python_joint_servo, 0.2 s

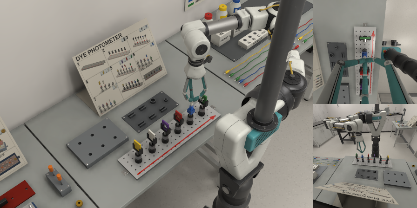R joints 93 52 -91 122 -89 90 98, 382 -143 173, 0 0 -100, -89 46 0, 0, tips 0 -3 200, 5 4 200, -6 4 199. Torso joints 369. Base. Camera -378 707 1406, 51 -43 -75, -65 -76 0
arm.servo_j([1.631, 0.906, -1.585, 2.130, -1.549, 1.570, 1.706])
arm.gripper.move(0.000)
arm.move_thumb(0.000, -0.003, 0.200)
arm.move_index(0.005, 0.004, 0.200)
arm.move_middle(-0.006, 0.004, 0.199)
torso.move(0.369)
base.move(0.000, 0.000, 0.000)

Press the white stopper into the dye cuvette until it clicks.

arm.servo_j([1.667, 0.909, -1.557, 2.128, -1.499, 1.606, 1.738])
arm.gripper.move(0.012)
arm.move_thumb(0.000, -0.017, 0.200)
arm.move_index(0.015, 0.009, 0.199)
arm.move_middle(-0.016, 0.009, 0.199)
